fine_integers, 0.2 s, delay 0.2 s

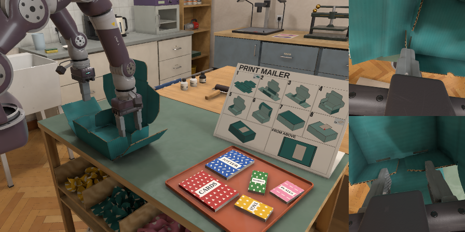R 459 -123 86, 3 0 -100, 100 -4 3, 58. L 442 134 146, 1 -2 -100, -2 -100 2, 0. Base. Camera -44 -846 524, 64 65 -41, 70 -71 -2
45851,-12292,8588,22475,21633,302,5809,44220,13371,14558,31179,-246,115,0,0,0,0

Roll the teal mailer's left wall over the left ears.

45894,-12315,7911,22536,21690,210,5946,40792,23183,15077,31423,-277,83,0,8,0,-1
